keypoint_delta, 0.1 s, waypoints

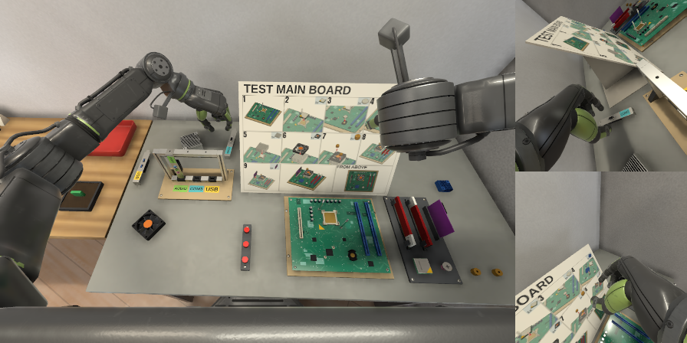R 245 314 325, -9 82 56, 97 -5 23, 19, tips 15 23 125, 15 70 125, 6 44 74, -10 40 66, -21 39 60. L -114 488 482, 8 99 10, -100 8 -2, 18, tips 15 -23 125, 15 -70 125, 6 -43 74, -10 -40 66, -22 -39 60. Base. Head 0 56. Camera 586, 0 83 56, 100 0 0

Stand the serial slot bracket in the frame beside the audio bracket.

R500501500499499501499499501t500500500i499499500m500500499r500500500l500500499 L504512498491499512501501507t500500500i500500500m500500500r500500501l500500500 B500500500 E499499
